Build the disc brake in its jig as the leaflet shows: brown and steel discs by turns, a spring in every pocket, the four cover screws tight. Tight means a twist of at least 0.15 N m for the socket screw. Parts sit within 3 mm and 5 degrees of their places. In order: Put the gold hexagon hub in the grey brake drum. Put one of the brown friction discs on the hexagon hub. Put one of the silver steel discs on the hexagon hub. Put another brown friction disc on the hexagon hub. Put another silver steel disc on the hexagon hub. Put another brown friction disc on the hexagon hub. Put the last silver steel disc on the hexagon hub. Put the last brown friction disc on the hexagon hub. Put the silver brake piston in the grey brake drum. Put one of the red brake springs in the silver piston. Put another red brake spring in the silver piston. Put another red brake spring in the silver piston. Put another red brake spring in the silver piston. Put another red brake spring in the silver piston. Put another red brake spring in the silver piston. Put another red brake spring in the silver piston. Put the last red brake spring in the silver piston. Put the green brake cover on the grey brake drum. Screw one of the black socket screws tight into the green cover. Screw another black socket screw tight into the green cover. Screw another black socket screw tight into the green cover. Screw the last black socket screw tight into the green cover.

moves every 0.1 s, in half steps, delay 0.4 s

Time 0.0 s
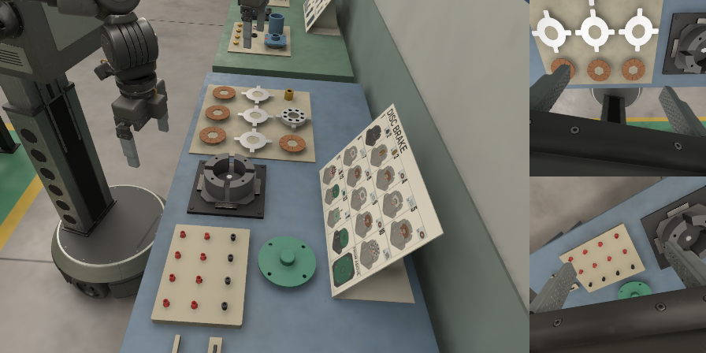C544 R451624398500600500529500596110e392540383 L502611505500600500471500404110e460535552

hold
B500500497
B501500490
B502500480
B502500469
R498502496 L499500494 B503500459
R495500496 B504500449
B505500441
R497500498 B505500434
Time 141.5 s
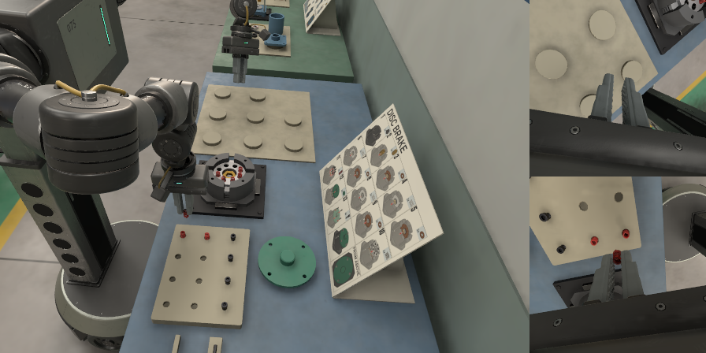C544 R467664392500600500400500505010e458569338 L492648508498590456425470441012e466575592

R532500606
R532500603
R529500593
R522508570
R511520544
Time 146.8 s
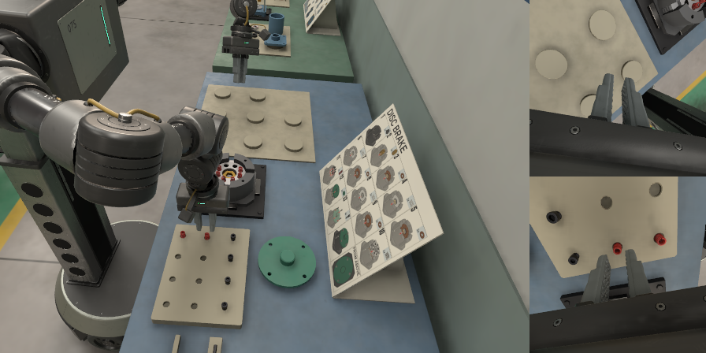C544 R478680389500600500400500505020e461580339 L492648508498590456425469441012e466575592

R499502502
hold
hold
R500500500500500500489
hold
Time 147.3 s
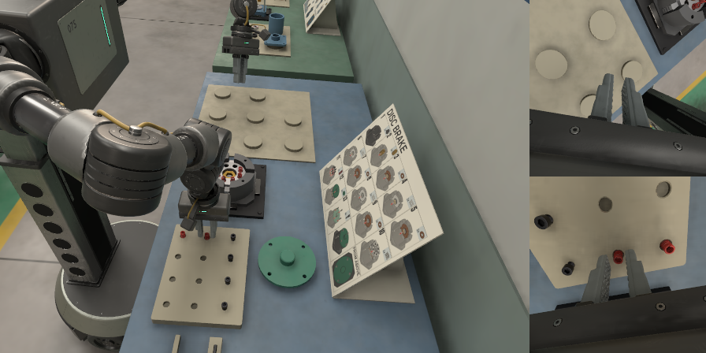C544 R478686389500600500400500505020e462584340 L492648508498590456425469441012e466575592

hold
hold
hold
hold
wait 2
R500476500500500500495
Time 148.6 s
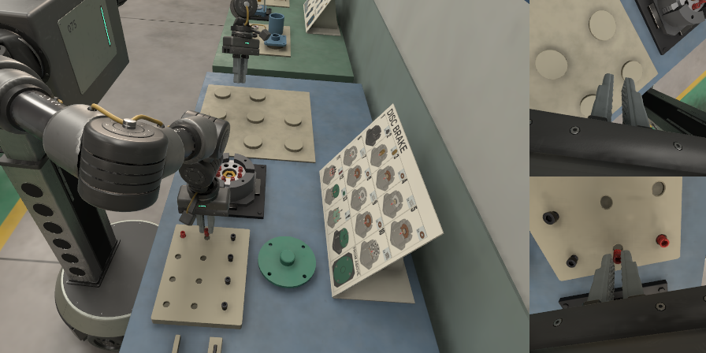C544 R478680389500600500400500505010e461581339 L492648507498590456425469441012e466575592

R528490600
R528500608e550498599
R528500608e544500600
R529498606e537500599
R528500605e531504597
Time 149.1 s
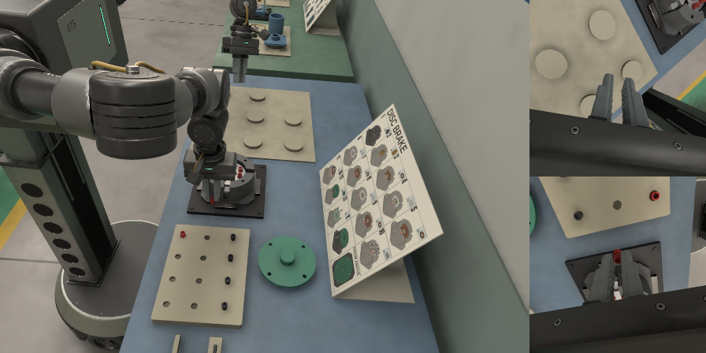C544 R482664403500600500400500505010e465568349 L492648508498590456425470441012e466575592

R527500602e525508598
R527502596e519506590
R521510572
R511520544
R504518518
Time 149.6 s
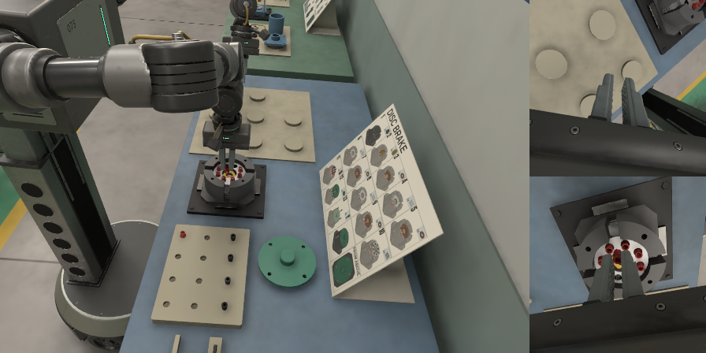C544 R489665430499600500400499505010e476569374 L492648508498590456425470441012e466575592

R500512503
hold
hold
hold
R499510502
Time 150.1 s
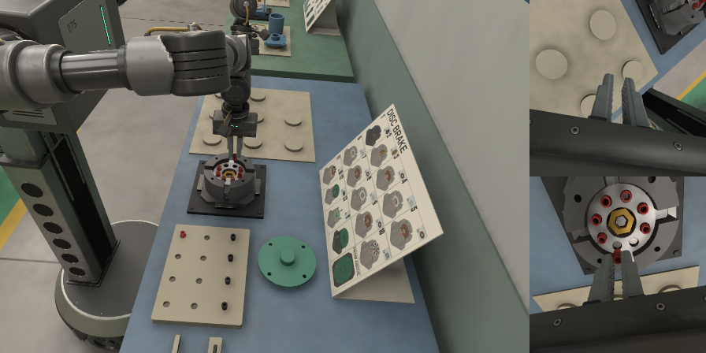C544 R492668443500600500400500505010e479572390 L492648508498590456425469441012e466575592

R500520500
R500526500
R500520500
R500516500
R500512500
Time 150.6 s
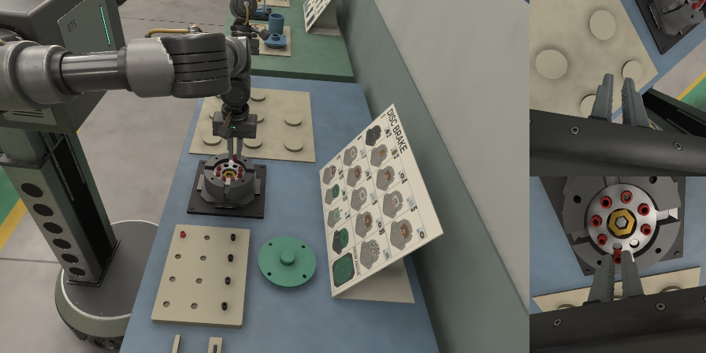C544 R492669443500600500400500505010e479573390 L492648508498590456425469441012e466575592

hold
R500502500
hold
hold
R500500500500500500510
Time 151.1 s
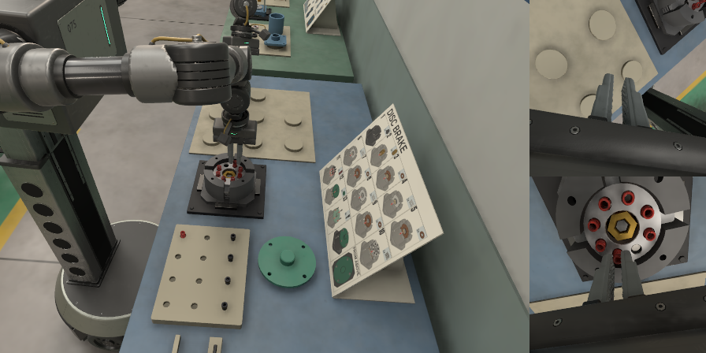C544 R492674443500600500400500505010e480576390 L492648508498590456425469441012e466575592

hold
hold
hold
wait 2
R498482496
R493468489
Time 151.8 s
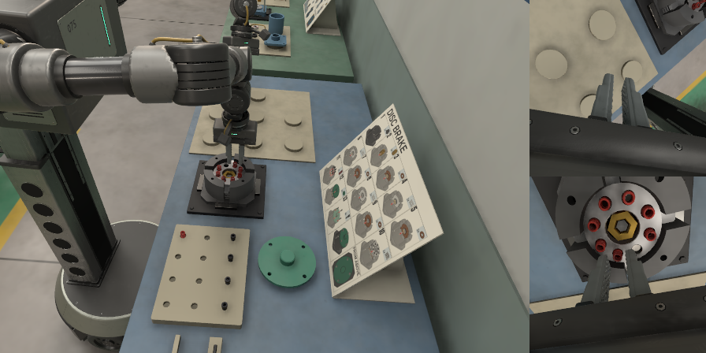C544 R492674443500600500400500505020e480577390 L492648508498590456425469441012e466575592

R482470468
R467486444
R456498420e486488421
R451500409
R448500404
R447500406
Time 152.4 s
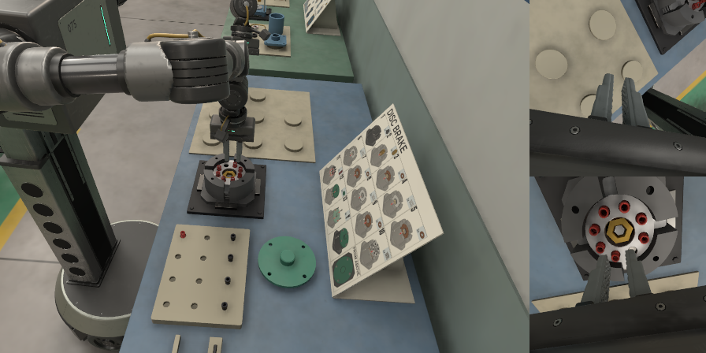C544 R490669439500600500400500505020e479574387 L492648508498590456425469441012e466575592

R447500406
R447500406e460494408
R448500404e453494408
R448502407e449500412
R454514416e450514418
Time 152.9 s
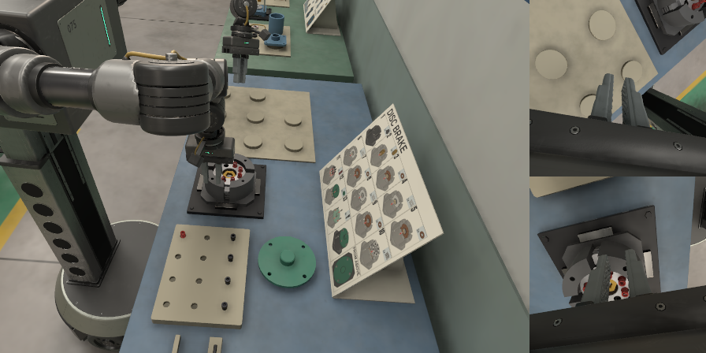C544 R478669417500600500400500505020e474572365 L492648508498590456425469441012e466575592

R459526428e455524430
R473542454e473536454
R486548476e492540484
R498538493
R500518500
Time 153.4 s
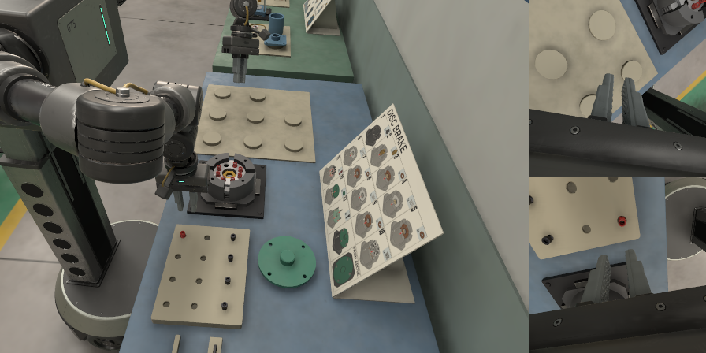C544 R465671394500600500400500505020e462572342 L492648507498590456425470441012e466575592

R500504500
hold
hold
hold
R502500501
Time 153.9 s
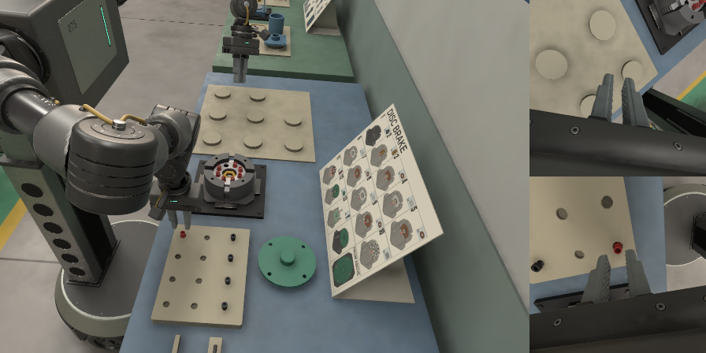C544 R463679389500600500400500505020e459580337 L493648508498590456425469441012e466575592

hold
hold
hold
R500500500
hold
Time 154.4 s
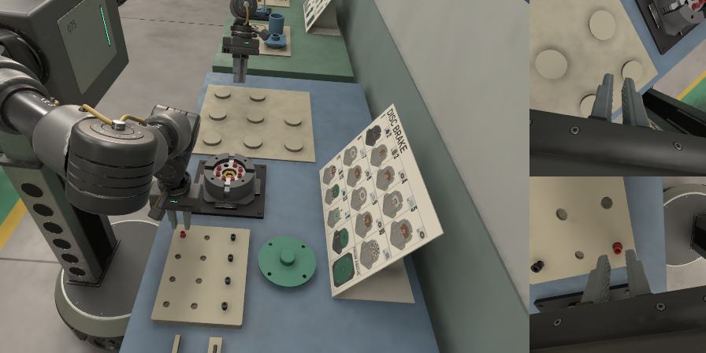C544 R463679389500600500400500505020e459580337 L492648508498590456425469441012e466575592

hold
R500514503
R500528503
R500534500
R500530500
R500520500
hold
R500502500
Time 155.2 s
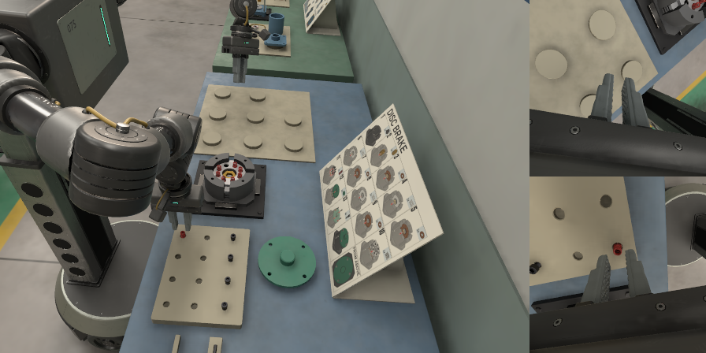C544 R463682390500600500400500505020e460582337 L492648508498590456425470441012e466575592

R500500500500500500489
hold
hold
hold
hold
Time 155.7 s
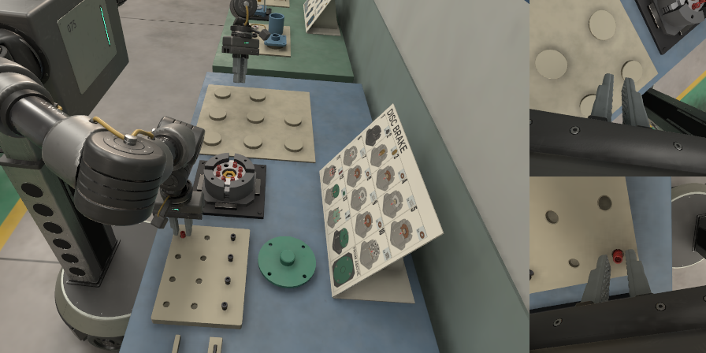C544 R463686390500600500400500505020e460586337 L492648508498590456425470441012e466575592

R500500500501500498497
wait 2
R500474500500500500496
R500446500
R502416507
R505406516e499418517
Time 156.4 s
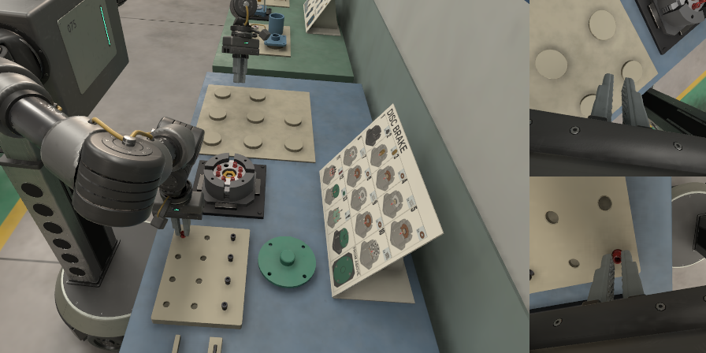C544 R463686390500600500400500505011e460586337 L492648508498590456425469441012e466575592

R517418543
R530446569499500502500
R540476589
R545492598
R544500603
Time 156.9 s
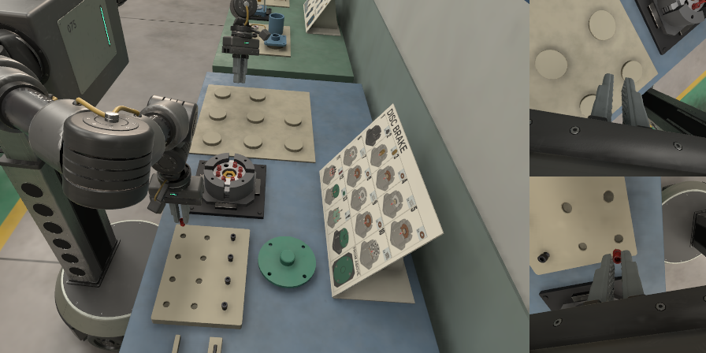C544 R463672391501600501400501505010e459575337 L492648507498590456425470441012e466575592

R543500604e544496603
R543498604
R544498603
R544500603
R542502593
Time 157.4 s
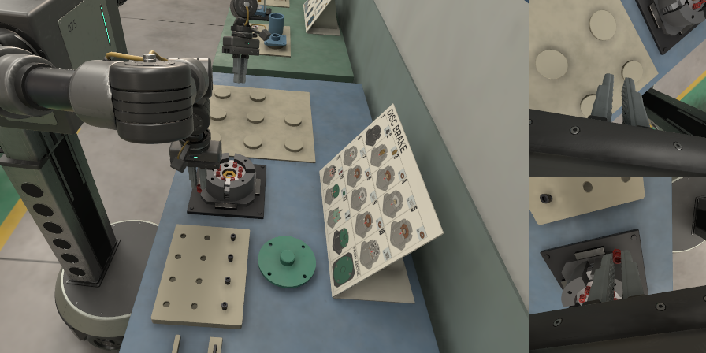C544 R473665412499600500400500505010e470568358 L493648508498590456425469441012e466575592

R531510572
R520518543
R507520518
R502512504
R501504498
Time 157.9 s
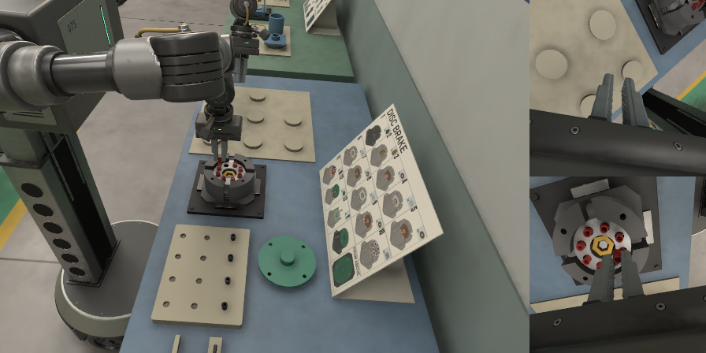C544 R484665438499600500400499505010e478569383 L492648508498590456425470441012e466575592

hold
R500500500
hold
hold
hold
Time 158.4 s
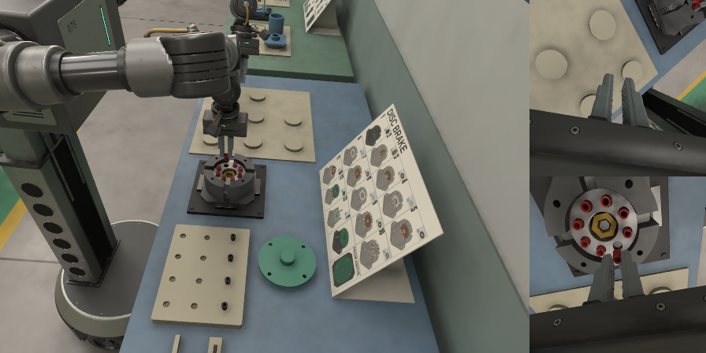C544 R486668444500600500400500505010e479572389 L492648507498590456425470441012e466575592

hold
R498500499
hold
R498500499
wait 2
R500510500
R500520500
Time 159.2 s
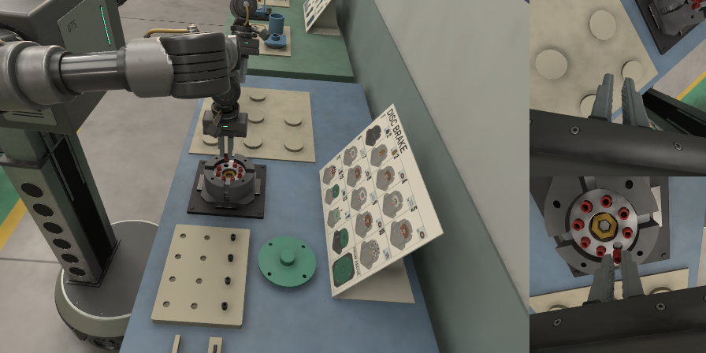C544 R486668444500600500400500505010e479572389 L492648508498590456425469441012e466575592

R500524500e502510507
R500520500
R500514500
R497512500
hold
hold
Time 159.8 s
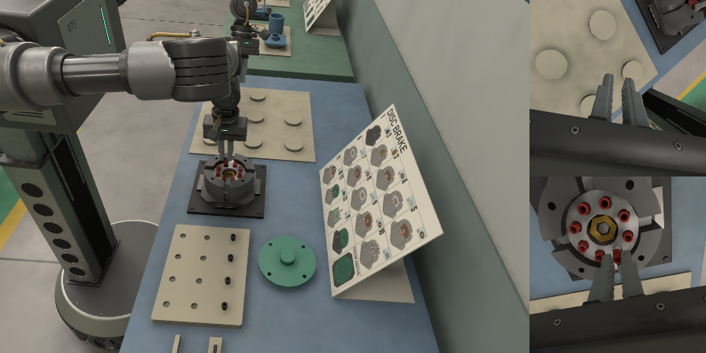C544 R486672444500600500400500505010e480574390 L492648508498590456425470441012e466575592

R500500500
hold
hold
R500500500500500500510
hold
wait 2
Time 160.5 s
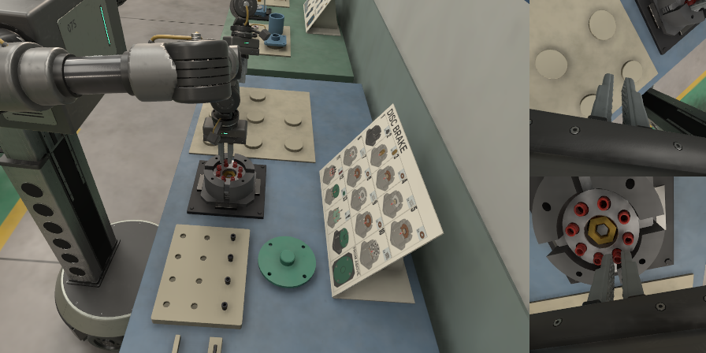C544 R486674444500600500400500505010e480575390 L492648508498590456425469441012e466575592

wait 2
R502482494
R507466485
R523470460
R539488434500500500532
R551500411
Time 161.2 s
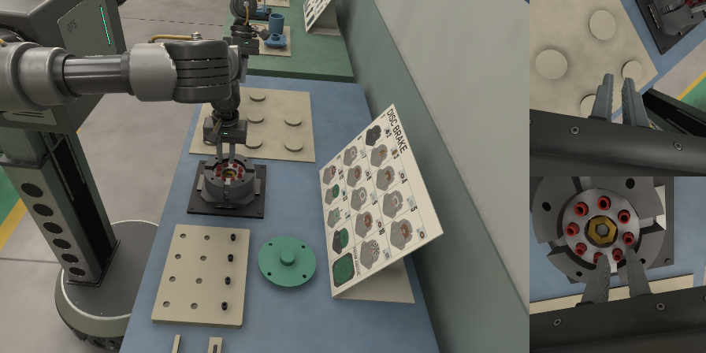C544 R486674444500600500400500505020e480576390 L492648508498590456425469441012e466575592

R557500400
R558500398
R560498397e481492437
R558500398e482492448
R558498398
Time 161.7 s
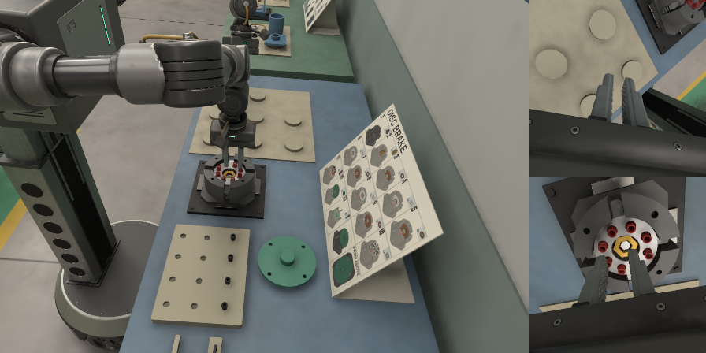C544 R493669432500600500400500505033e478572379 L492648508498590456425469441012e466575592

R558500398
R560500397
R558500398
R557502400
R555510406
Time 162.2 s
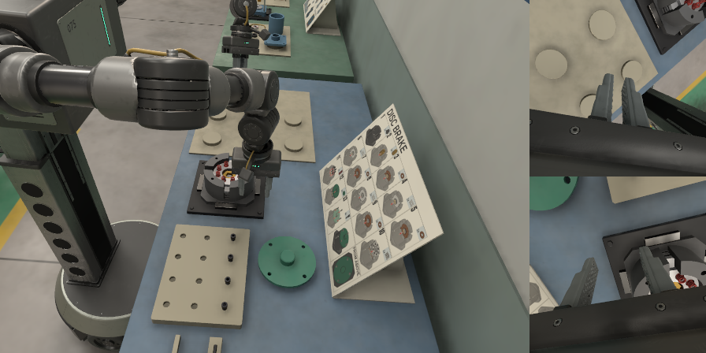C544 R508669407500600500400500505052e473571364 L492648508498590456425470441012e466575592

R549524417e506538499
R534540443e508544503
R516552469
R505540491
R500520500
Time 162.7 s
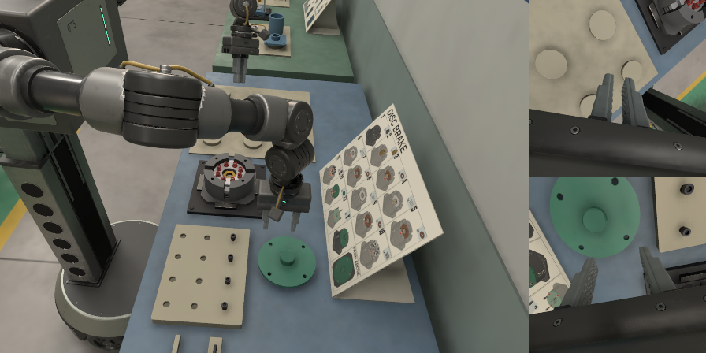C544 R522670381500600500400500505052e471573358 L492648508498590456425470441012e466575592

R500504503
hold
hold
hold
R500516500
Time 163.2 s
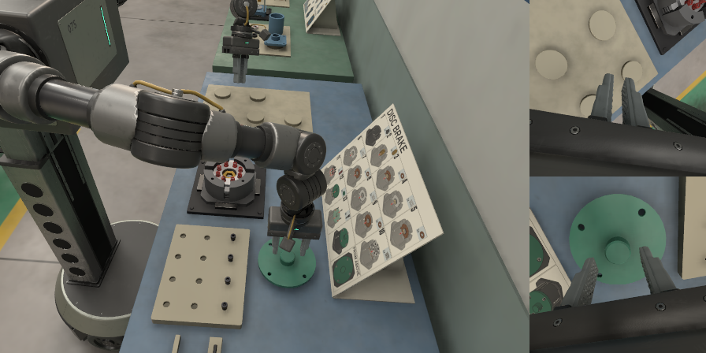C544 R527679373500600500400500505052e473582359 L492648507498590456425470441012e466575592

R500534503
R500544503e506540505
R500538503e502538504
R500526500
hold
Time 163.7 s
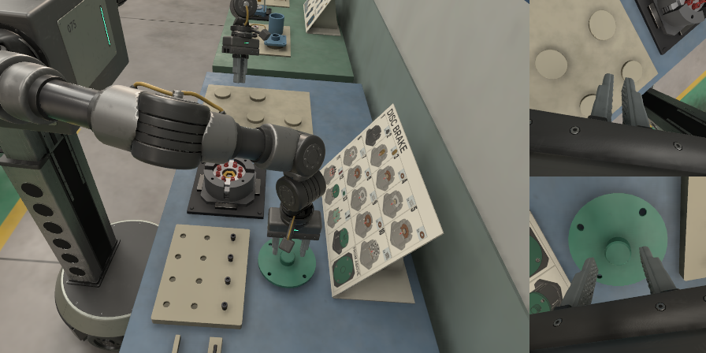C544 R527681374500600500400500505052e473583359 L492648508498590456425470441012e466575592

R500502500
hold
R500500500500500500463
hold
hold
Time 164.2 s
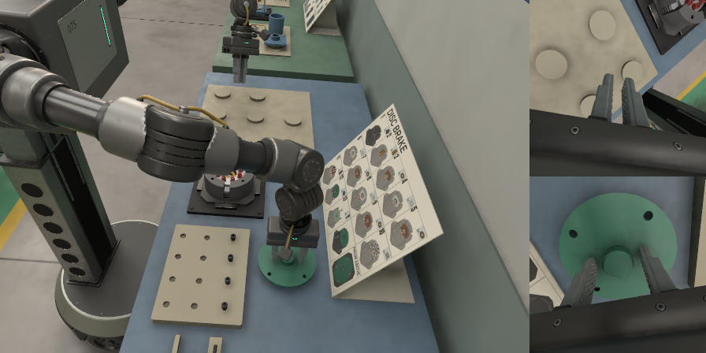C544 R527688374500600500400500505052e474590360 L492648507498590456425470441012e466575592

hold
hold
hold
hold
hold
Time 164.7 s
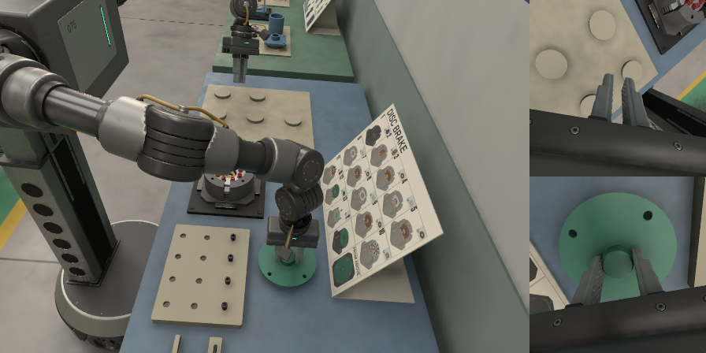C544 R527688374500600500400500505036e474590360 L492648508498590456425469441012e466575592

R498474499
R499444502
R498406506
R490382520
R471396544
R456424570
R443464590e496472499
R441482596e501482508
R439492602e507490518
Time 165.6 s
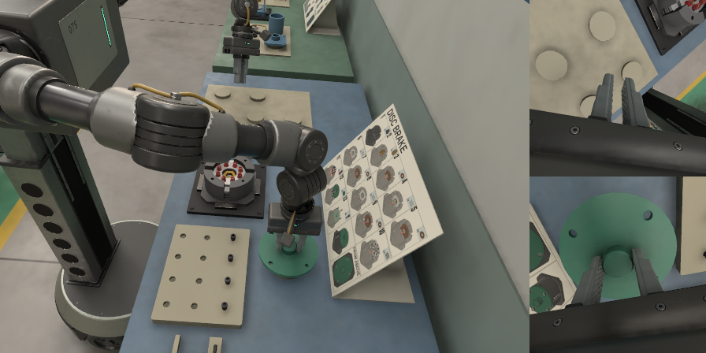C544 R526674375500600500400500505035e472580357 L493648507498590456425469441012e466575592

R439492602e510494526
R439492602e515494537
R437494601e516482551
R438492599e518480559
R437492601e518486562
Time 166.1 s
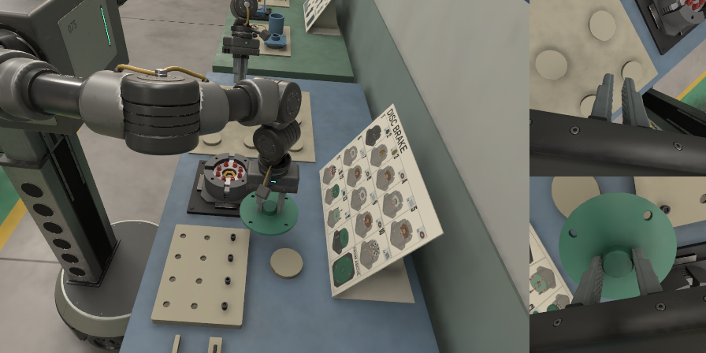C544 R513665396500600500400500505035e471573358 L493648507498590456425469441012e466575592

R437492598e518496565
R442496592e517502566
R456504567e513508555
R471514544e509514537
R488514519e505512516
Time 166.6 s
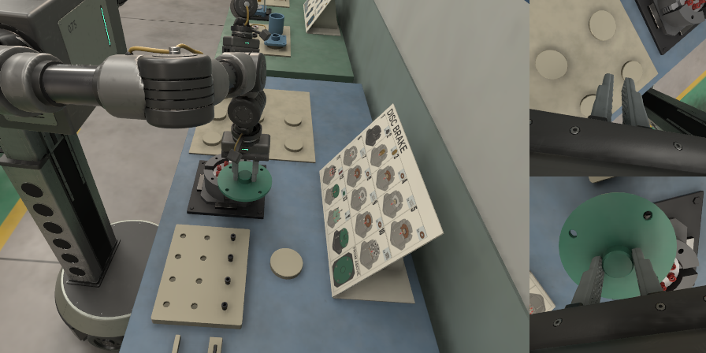C544 R498665421500600500400500505035e475571370 L493648507498590456425469441012e466575592

R496506505e502506504
R500498497
R498494499
hold
hold
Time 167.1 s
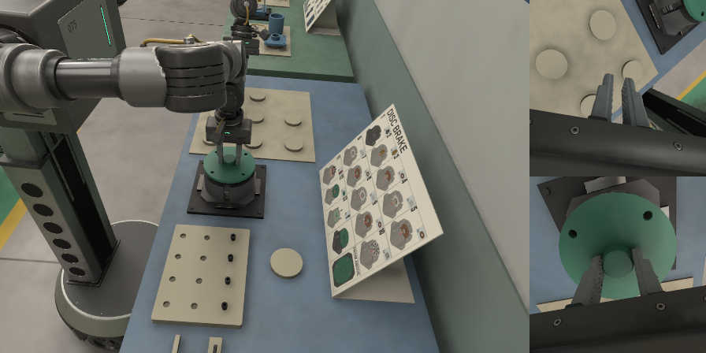C544 R489668436500600500400500505035e478574381 L492648508498590456425469441012e466575592

hold
R498502499
R498508499
R497512500
R499506502
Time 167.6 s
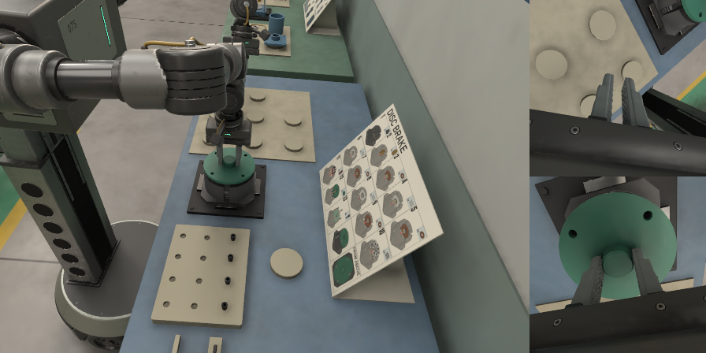C544 R489668436500600500400500505035e479574381 L492648508498590456425469441012e466575592

hold
hold
R498496499
hold
hold
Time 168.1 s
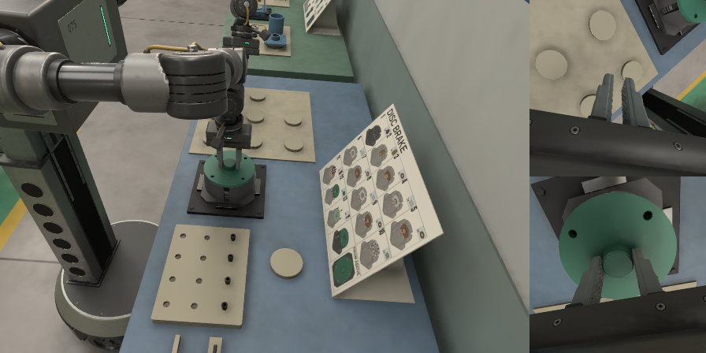C544 R489671436500600500400500505036e479576382 L493648507498590456425469441012e466575592

R498502499500500500510
hold
hold
hold
R500500500
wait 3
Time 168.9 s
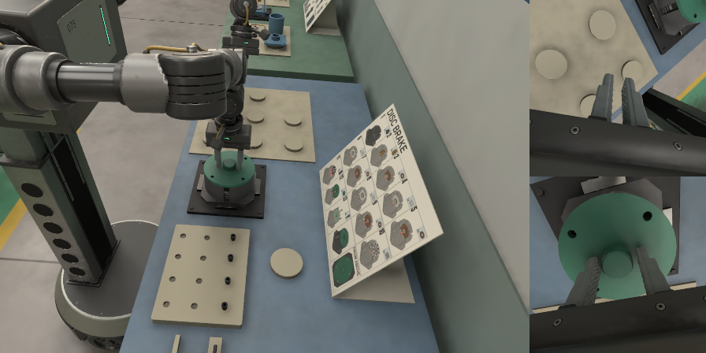C544 R489671436500600500400500505046e479577381 L492648508498590456425470441012e466575592

R500476500
R500456497500496500500
R502456478500476500500e489456481
R502476458500450500476
R506490434500422500500
R510496419500402500500
R510500409500392500500
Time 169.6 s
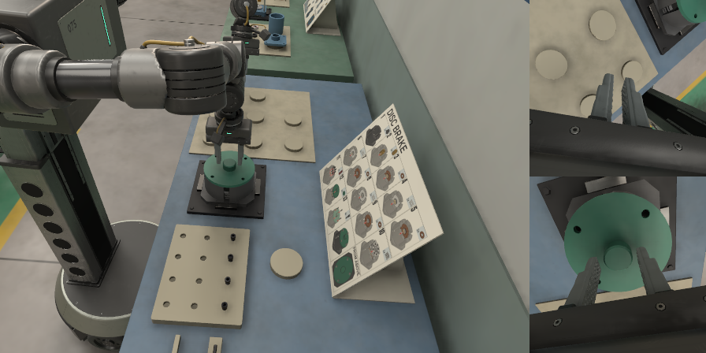C544 R489666435500600500400500503046e478574381 L492648508498590456425469441012e466575592

R510500409500390500500e471480432
R509500411500390500500e469478436
R509498411500390500500e468482440
R509500411500390500500e467484441
R510506412500392500500
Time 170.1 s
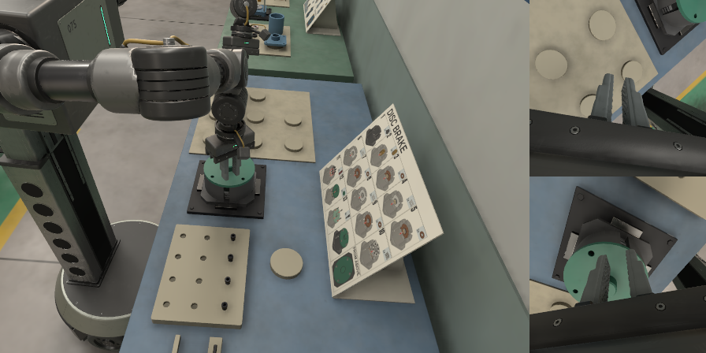C544 R491664417500600500425500433022e474567367 L492648507498590456425469441012e466575592

R508530418498400499500
R507556432498416499500e486546453
R505568458500448500500e498562470
R502562484500478500500
R500542497
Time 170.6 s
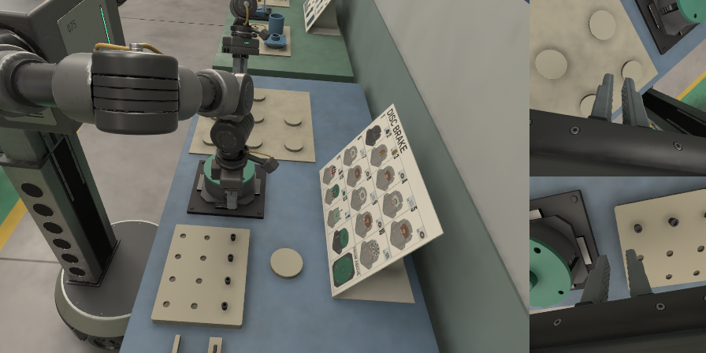C544 R493665395500600500509500400022e466563352 L492648508498590456425469441012e466575592

R499520502
hold
hold
R500500500
hold
